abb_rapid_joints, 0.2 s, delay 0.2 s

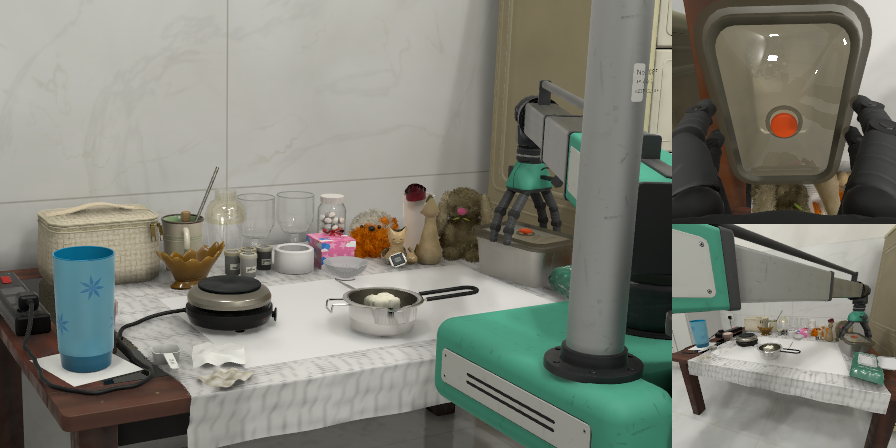R joints 31 261 275 0 -90 -131, 919 -525 93, 0 0 -100, -17 99 0, 126, tips 18 -74 146, 18 74 146, -18 74 146, -18 -74 146. Torso joints 469. Camera -729 813 552, 86 -47 -21, -47 -88 3
MoveAbsJ [31.1,260.6,275.0,-0.2,-90.1,-130.7], vmax, fine, tool0;
g_MoveTo 126.1;
Set_thumb [18.4,-74.3,146.1];
Set_index [18.4,74.4,145.6];
Set_middle [-18.4,74.2,145.8];
Set_ring [-18.4,-74.4,145.7];
Set_torso [469.3];

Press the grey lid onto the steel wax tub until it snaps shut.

MoveAbsJ [31.1,261.2,275.6,-0.2,-90.2,-130.7], vmax, fine, tool0;
g_MoveTo 118.3;
Set_thumb [18.4,-38.2,151.8];
Set_index [18.4,20.4,150.1];
Set_middle [-18.4,20.7,150.3];
Set_ring [-18.4,-20.5,150.1];
Set_torso [458.2];
